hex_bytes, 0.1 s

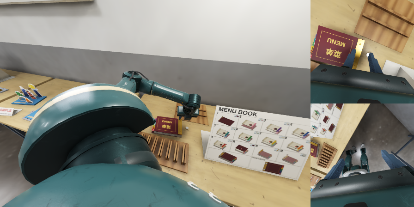R 390 144 -61, 0 100 0, 52 0 -86, 110. L 184 500 450, 2 93 36, 100 1 -9, 38. Base. Head 59 40. Camera 602, 0 64 76, 100 0 0

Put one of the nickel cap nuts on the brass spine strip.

800800800800800800000800800800800800800A74800800809800800
